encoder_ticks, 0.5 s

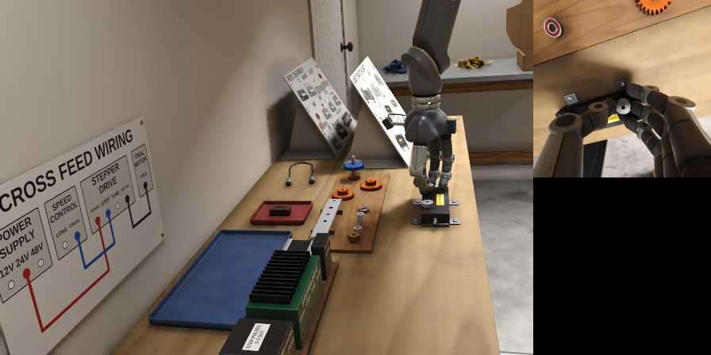R joints 17 42 -3 116 -1 26 54, 505 -160 57, 0 0 -100, 7 -100 0, 20, tips 0 -21 175, 30 15 176, 0 23 178, -30 15 176. Torso joints 882. Base. Camera -36 990 520, 64 -70 -32, -76 -64 -11
2245,2520,2014,3367,2038,2347,2668,20,0,-21,175,30,15,176,0,23,178,-30,15,176,882,0,0,2048

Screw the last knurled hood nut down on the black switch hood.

2101,2538,1845,3366,2297,2384,3143,5,0,-11,172,30,15,176,0,13,175,-30,16,176,882,0,0,2048
